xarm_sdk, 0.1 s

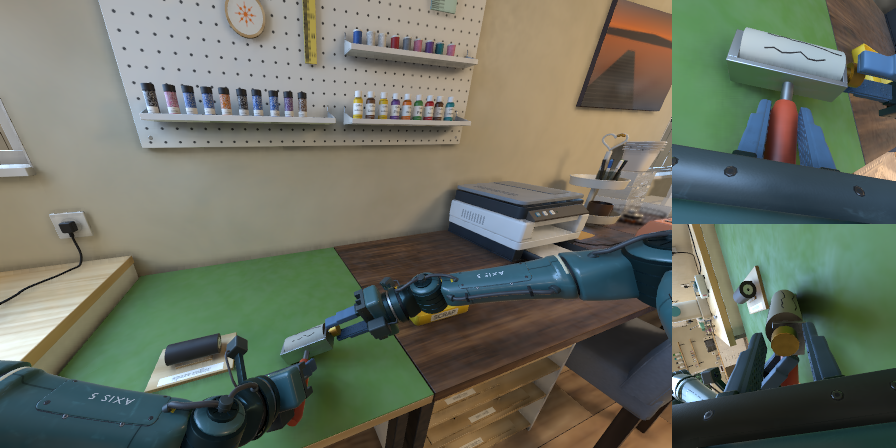R 471 -142 845, 31 81 -50, -2 -52 -85, 38. L 432 -60 805, 62 -58 -53, -33 -80 50, 27. Base. Camera 118 -28 1233, 89 -28 -36, -30 -95 0
right.set_servo_cartesian([471.4, -142.3, 845.4, -120.3, -8.2, -16.2])
right.set_gripper_position(291)
left.set_servo_cartesian([432.0, -60.4, 805.3, 136.5, -43.4, 11.0])
left.set_gripper_position(208)
base.move(0.0, 0.0, 0.0)

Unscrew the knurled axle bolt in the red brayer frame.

right.set_servo_cartesian([471.1, -143.2, 845.4, -120.3, -8.7, -16.2])
right.set_gripper_position(0)
left.set_servo_cartesian([431.9, -60.2, 806.0, 136.2, -43.4, 11.2])
left.set_gripper_position(0)
base.move(-0.2, 0.0, 0.0)
